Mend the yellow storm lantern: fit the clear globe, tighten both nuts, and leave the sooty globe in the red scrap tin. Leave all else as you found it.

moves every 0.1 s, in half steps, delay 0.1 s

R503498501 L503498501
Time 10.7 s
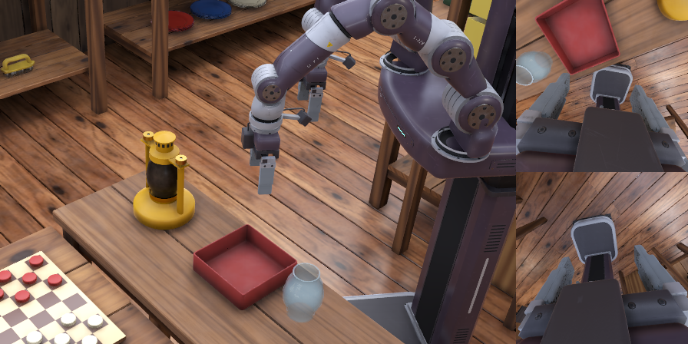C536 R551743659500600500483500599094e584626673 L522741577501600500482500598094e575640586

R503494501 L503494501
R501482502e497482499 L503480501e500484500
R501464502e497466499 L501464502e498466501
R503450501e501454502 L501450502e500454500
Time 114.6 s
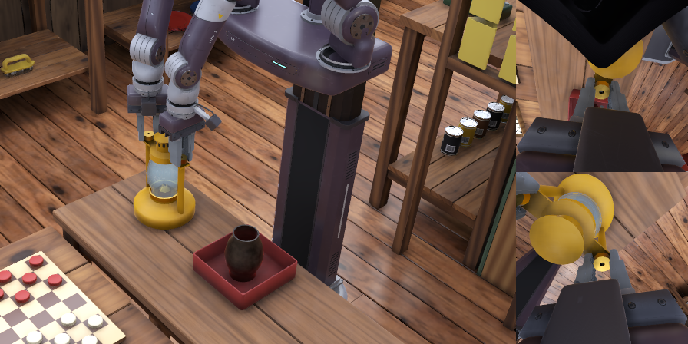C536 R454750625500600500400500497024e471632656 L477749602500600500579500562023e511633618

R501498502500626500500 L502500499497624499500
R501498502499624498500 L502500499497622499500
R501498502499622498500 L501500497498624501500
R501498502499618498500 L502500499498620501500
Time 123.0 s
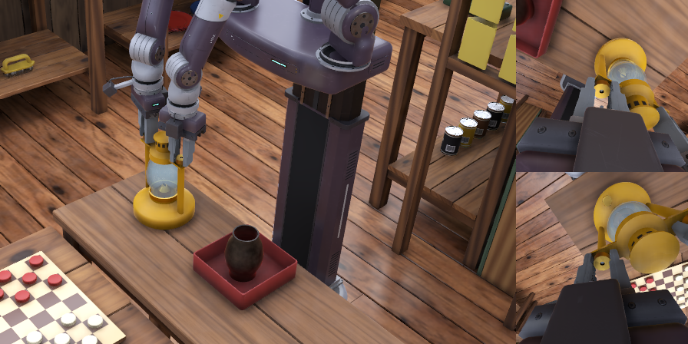C536 R454750625500600500547500412024e471632656 L477749601500600500410500544023e511633619

R501498502500550500500 L501498502500550500500
R501498502500596500500 L501498502499596498500
R501498502499618498500 L501498502499618498500
R501498502499622498500 L501498502499624498500
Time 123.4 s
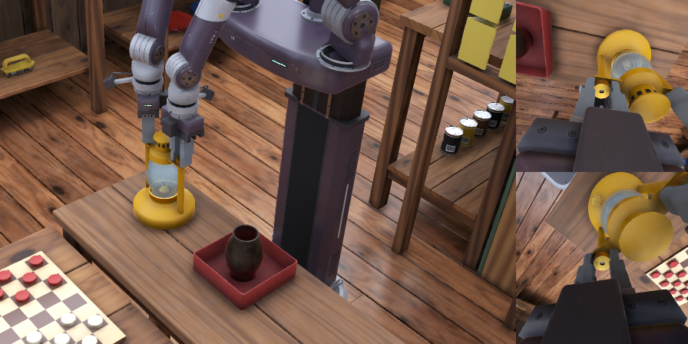C536 R454750625500600500502500400024e471632656 L477749601500600500439500579023e511633619

R501498502500622500500 L501498502499622498500
R501498502500622500500 L501500502500622500500
R501498502500624500500 L501500502498624501500
R501498502500624500500 L501500502498624501500
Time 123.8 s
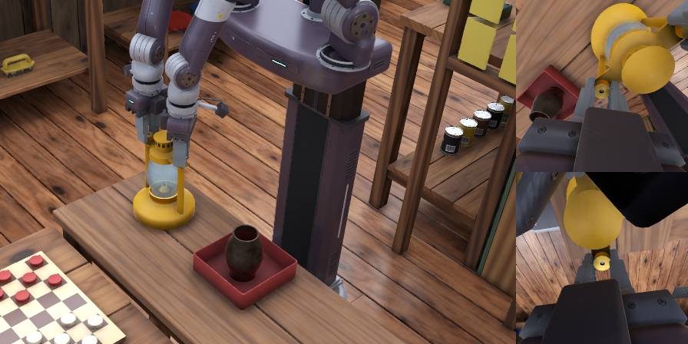C536 R454750625500600500424500435024e471632656 L477749601500600500523500597023e511633618

R501498502499624498500 L501500502498624501500
R502498503499622498500 L501500502497622499500
R502498503499624498500 L501500502498624501500
R502498503501624497500 L501500502498622501500
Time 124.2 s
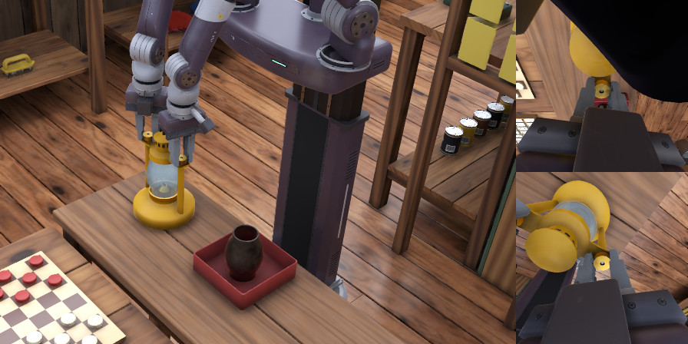C536 R454750625499600500402500520024e471632656 L477749601500600500591500542023e511633618

R502498503501624497500 L501500502498624501500
R501498502499622498500 L501500502498622501500
R503498501500620500500 L501500502498620501500
R503498501499610498500 L501500502498610501500
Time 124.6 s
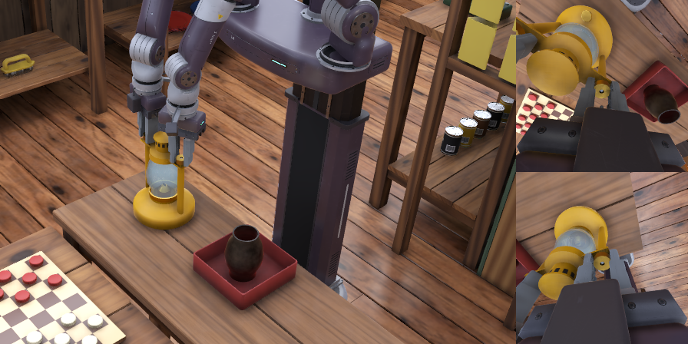C536 R454750625500600500454500589024e471632656 L477749601500600500590500456023e511633618

R503498501499570498500 L501500502498570501500
R503498501500526500510 L501500502500526500510
R503498501500504500506 L501500502500504500507
hold
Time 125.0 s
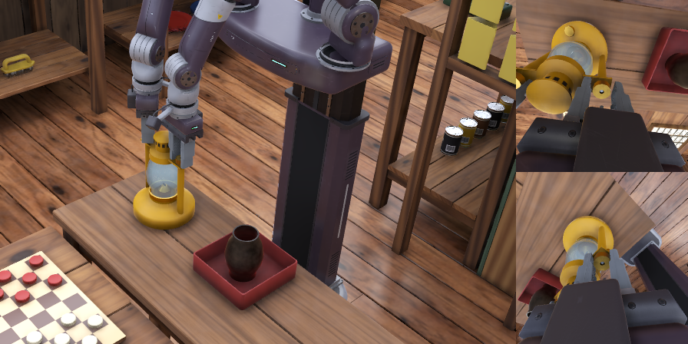C536 R454750625500600500494500600033e471632656 L477750602501600500564500423033e511633618

hold
R501498502500492500500 L501496502500492500500
R501498502500452500500 L501496502500454500500
R501498502500406500500 L500496500500414500500
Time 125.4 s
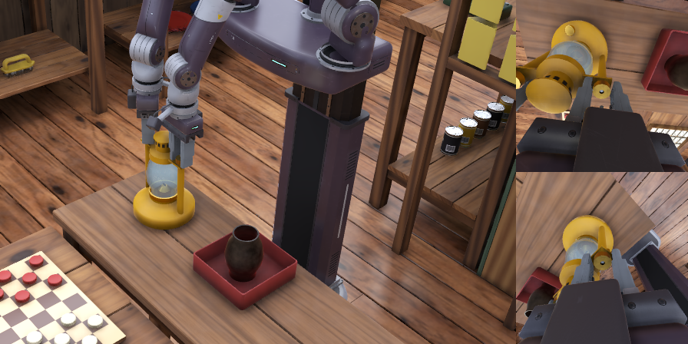C536 R454750625500600500488500599030e472632656 L477749601500600500568500427030e511633618

R501498502498384501500 L503498501500392500500
R501498502498380501500 L503498501500388500500
R501498502500378500500 L501498502500386500500
R501498502500380500500 L501498502500388500500
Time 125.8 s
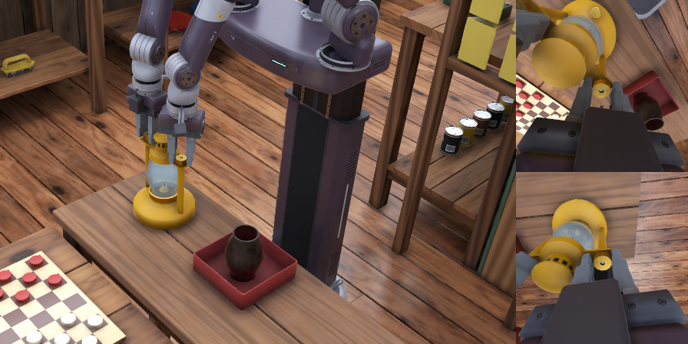C536 R454750625500600500419500558030e472632656 L477749601500600500600500495030e511633618

R501498502500380500500 L501498502500386500500
R501498502500380500500 L501498502500388500500
R501498502501378502500 L501498502500388500500
R501500502499380503500 L501498502500388500500
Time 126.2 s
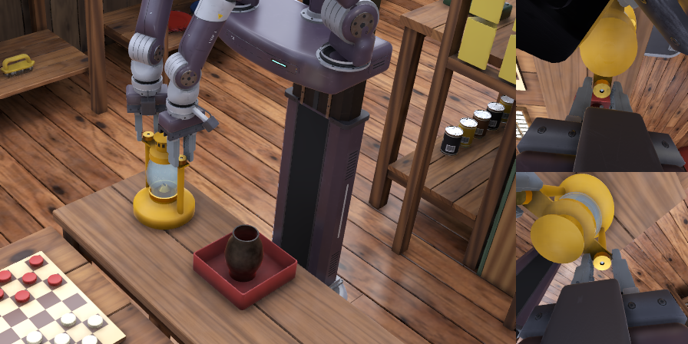C536 R454749625501600500403501474030e471632656 L477749601500600500571500570030e511633618

R503500501498380501500 L501498502500386500500
R504498502500380500500 L501500502500388500500
R501498502500378500500 L501500502500402500500
R501498502500382500500 L501498502500424500500
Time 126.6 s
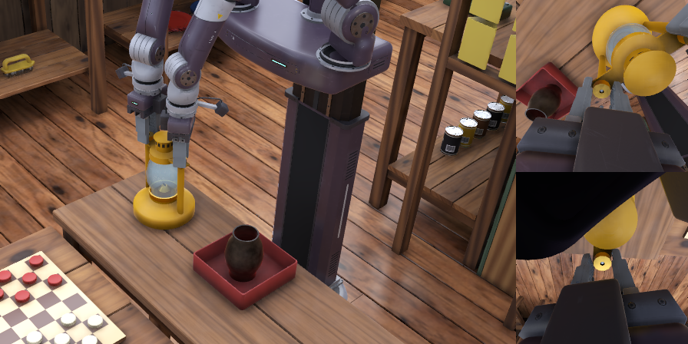C536 R454750625500600500458500409030e472632656 L477749601500600500498500600030e511633618

R501498502498396501500 L501498502500454500500
R501498502498416501500
R501498502500450500500
R501498502500480500469 L503498501500500500470
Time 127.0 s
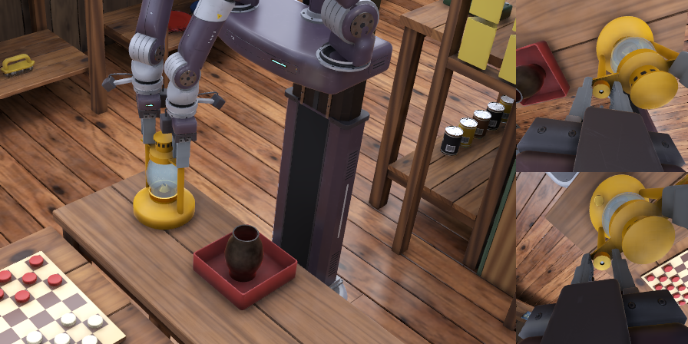C536 R454750625500600500526500403030e471632656 L477749601500600500471500596030e510633618

hold
hold
L501498502
R503498501500504500500 L501498502500504500500
R503498501500516500500 L501498502500516500500
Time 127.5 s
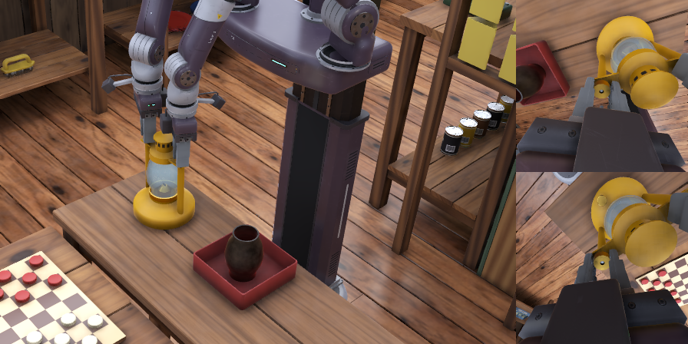C536 R454750625500600500530500405023e471632656 L477749601501600500470500595025e510633618

R501498502500532500500 L501498502500532500500
R501498502500556500500 L501498502498554501500
R501498502500576500500 L501498502500574500500
R500498500500586500500 L504498502500584500500
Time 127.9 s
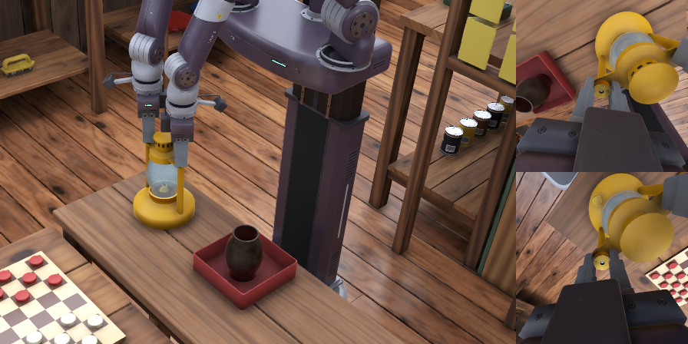C536 R454750625500600500508500400023e471632656 L477749601500600500492500600025e510633618

R502498499500584500500 L502498503500584500500
R501498497500568500500 L503498505500566500500
R501498497498548501500 L503498505500546500500
R501498497498526501500 L503498505500524500500
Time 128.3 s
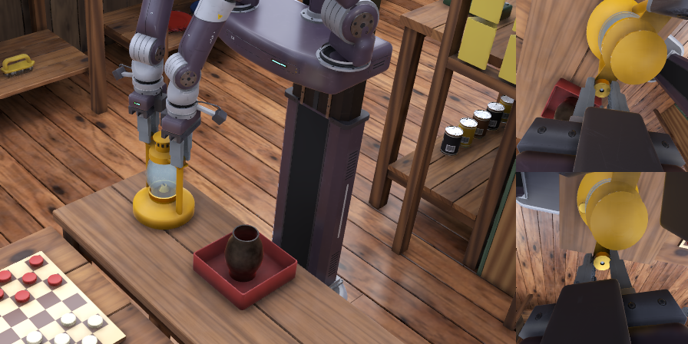C536 R454750625500600501455501411025e472632656 L477749601500600500546500589023e511633618

hold
hold
R499498498498510501500 L503498505500514500500
R499498498498522501500 L503498505500526500500
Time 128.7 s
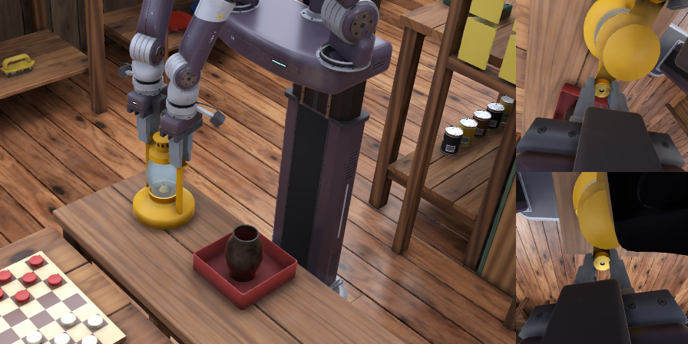C536 R454750625500600500445500416024e472632656 L477749601500600500554501584023e511633618

R499498498498538501500 L503498505502542499500
R501498497497548499500 L503498505502552499500
R501498497499544498500 L503498505499546498500
R499498498500534500500 L505498507499534498500
